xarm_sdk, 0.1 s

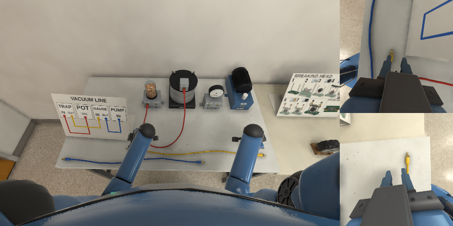R 366 -478 88, 6 -49 -87, -100 -8 -2, 29. L 402 201 64, 8 49 -87, 99 -13 2, 29. Base. Camera 97 -2 897, 51 -2 -86, -3 -100 0
right.set_servo_cartesian([365.9, -477.8, 87.6, -178.7, -29.5, -85.9])
right.set_gripper_position(259)
left.set_servo_cartesian([401.8, 201.0, 64.1, 178.9, -30.0, 83.4])
left.set_gripper_position(258)
base.move(0.0, 0.0, 0.0)

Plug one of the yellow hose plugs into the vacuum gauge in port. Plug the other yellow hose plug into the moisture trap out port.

right.set_servo_cartesian([347.7, -505.0, 68.3, -178.8, -30.0, -91.9])
left.set_servo_cartesian([394.3, 204.2, 62.8, 178.9, -30.0, 86.4])
base.move(-0.1, 0.0, 0.0)
